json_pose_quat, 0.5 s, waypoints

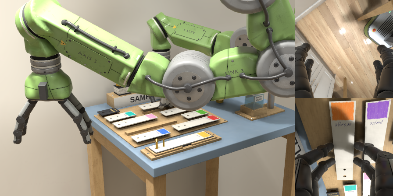R 536 -204 868, 0 0 -100, -88 48 0, 38, tips 18 -26 146, 18 27 146, -18 27 147, -18 -26 146. L 442 350 987, 6 -6 -100, -83 -56 -2, 126, tips 18 74 147, 18 -74 147, -18 -74 147, -18 74 147. Base. Camera -223 914 1368, 56 -76 -34, -81 -58 -3
{"right": {"position": [0.536, -0.204, 0.868], "rotation": [0.000, 0.509, -0.861, -0.002], "gripper": 0.038, "thumb": [0.018, -0.026, 0.146], "index": [0.018, 0.027, 0.146], "middle": [-0.018, 0.027, 0.147], "ring": [-0.018, -0.026, 0.146]}, "left": {"position": [0.442, 0.350, 0.987], "rotation": [0.010, 0.884, -0.466, 0.040], "gripper": 0.126, "thumb": [0.018, 0.074, 0.147], "index": [0.018, -0.074, 0.147], "middle": [-0.018, -0.074, 0.147], "ring": [-0.018, 0.074, 0.147]}, "base": [0.000, 0.000, 0.000]}

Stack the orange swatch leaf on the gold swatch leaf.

{"right": {"position": [0.487, -0.153, 0.908], "rotation": [0.000, 0.509, -0.861, 0.001], "gripper": 0.023, "thumb": [0.018, -0.025, 0.146], "index": [0.018, 0.025, 0.146], "middle": [-0.018, 0.025, 0.146], "ring": [-0.018, -0.024, 0.146]}, "left": {"rotation": [0.009, 0.884, -0.466, 0.041]}, "base": [0.001, 0.000, 0.001]}
